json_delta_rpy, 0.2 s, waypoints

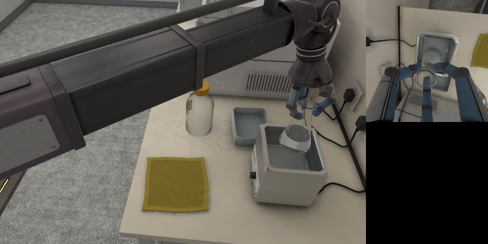R 718 471 312, 21 -8 -97, -90 37 -23, 29, tips 0 -21 146, 20 12 146, -19 11 146. Camera 466 -85 804, -7 70 -71, 100 10 0

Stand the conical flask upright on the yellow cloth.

{"arm": {"position": {"x": -0.1, "y": -0.2, "z": -0.3}, "rotation": {"roll": 0.1, "pitch": 0.1, "yaw": -0.9}, "grip": 0.10, "thumb": {"thumb_x": 0.0, "thumb_y": 16.4, "thumb_z": -7.5}, "index": {"index_x": -20.5, "index_y": -12.5, "index_z": -11.6}, "middle": {"middle_x": 20.9, "middle_y": -12.1, "middle_z": -12.0}}}
